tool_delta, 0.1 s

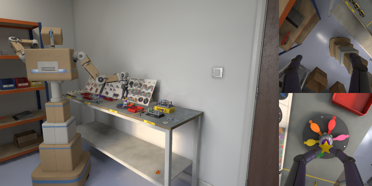R -153 401 1843, 1 100 1, -44 1 -90, 16, tips 0 -16 146, 0 16 147. L -1201 120 2139, 0 100 0, 100 0 1, 126, tips 0 75 146, 0 -74 147. Base. Camera 501, 0 19 98, 100 1 0

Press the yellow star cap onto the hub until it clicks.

R500500503500500500485t500509497i500487496 B500500500
